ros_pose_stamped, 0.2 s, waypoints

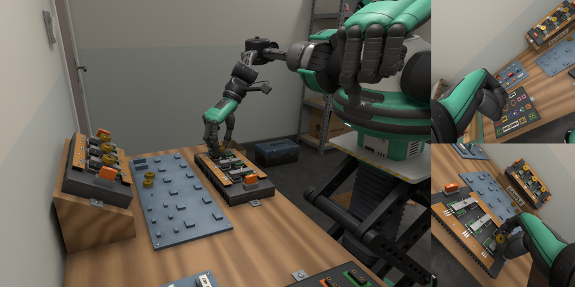R 429 -195 72, 0 0 -100, 96 29 0, 19, tips 15 29 124, 24 64 126, 6 62 124, -10 42 56, -22 42 51. L 431 243 306, 0 0 -100, -100 1 0, 0, tips 21 -44 81, 17 -48 125, 6 -43 74, -10 -40 66, -22 -38 60. Base. Camera 736 500 387, -36 -85 -38, -92 39 0
right_pose: {position: {x: 0.4289, y: -0.1946, z: 0.0720}, orientation: {x: 0.597, y: 0.802, z: 0.001, w: 0.001}}
right_gripper: {position: 0.0188}
right_thumb: {thumb_x: 0.0149, thumb_y: 0.0292, thumb_z: 0.1238}
right_index: {index_x: 0.0244, index_y: 0.0637, index_z: 0.1258}
right_middle: {middle_x: 0.0059, middle_y: 0.0625, middle_z: 0.1244}
right_ring: {ring_x: -0.0105, ring_y: 0.0424, ring_z: 0.0560}
right_little: {little_x: -0.0220, little_y: 0.0419, little_z: 0.0511}
left_pose: {position: {x: 0.4311, y: 0.2428, z: 0.3056}, orientation: {x: -0.702, y: 0.712, z: -0.001, w: 0.001}}
left_gripper: {position: 0.0000}
left_thumb: {thumb_x: 0.0208, thumb_y: -0.0437, thumb_z: 0.0806}
left_index: {index_x: 0.0172, index_y: -0.0479, index_z: 0.1246}
left_middle: {middle_x: 0.0061, middle_y: -0.0433, middle_z: 0.0741}
left_ring: {ring_x: -0.0099, ring_y: -0.0400, ring_z: 0.0665}
left_little: {little_x: -0.0224, little_y: -0.0384, little_z: 0.0600}
base: {forward: 0.0000, left: 0.0000, turn_left: 0.000}

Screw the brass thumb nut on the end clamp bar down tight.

right_pose: {position: {x: 0.4291, y: -0.1938, z: 0.0718}, orientation: {x: 0.766, y: 0.643, z: 0.000, w: 0.006}}
right_gripper: {position: 0.0038}
right_thumb: {thumb_x: 0.0189, thumb_y: 0.0403, thumb_z: 0.1208}
right_index: {index_x: 0.0224, index_y: 0.0547, index_z: 0.1233}
right_middle: {middle_x: 0.0059, middle_y: 0.0585, middle_z: 0.1230}
right_ring: {ring_x: -0.0107, ring_y: 0.0425, ring_z: 0.0558}
right_little: {little_x: -0.0216, little_y: 0.0419, little_z: 0.0511}
left_thumb: {thumb_x: 0.0212, thumb_y: -0.0438, thumb_z: 0.0805}
left_index: {index_x: 0.0170, index_y: -0.0480, index_z: 0.1247}
left_middle: {middle_x: 0.0061, middle_y: -0.0433, middle_z: 0.0740}
left_ring: {ring_x: -0.0099, ring_y: -0.0400, ring_z: 0.0664}
left_little: {little_x: -0.0224, little_y: -0.0384, little_z: 0.0599}
